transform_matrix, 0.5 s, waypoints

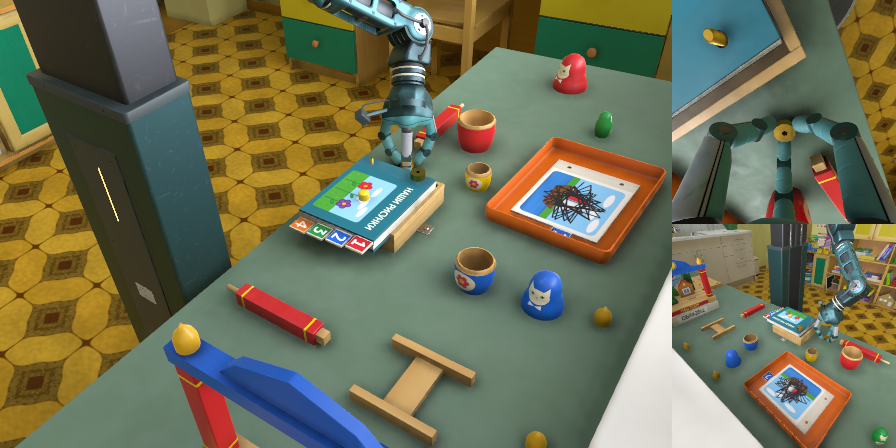R 303 -234 16, 0 0 -100, 87 50 0, 24, tips 0 -19 152, 18 10 151, -17 10 151. Base. Camera -541 -765 670, 59 51 -63, 61 -79 -7
matrix: -0.497 0.867 -0.004 0.303 0.867 0.497 0.002 -0.234 0.003 -0.002 -1.000 0.016; gripper: 0.024; thumb: 0.000 -0.019 0.152; index: 0.018 0.010 0.151; middle: -0.017 0.010 0.151
base: 0.000 0.000 0.000

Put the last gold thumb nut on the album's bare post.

matrix: -0.497 0.867 -0.004 0.303 0.867 0.498 0.002 -0.234 0.004 -0.002 -1.000 0.017; gripper: 0.005; thumb: 0.000 -0.009 0.146; index: 0.004 0.002 0.144; middle: -0.002 0.002 0.143
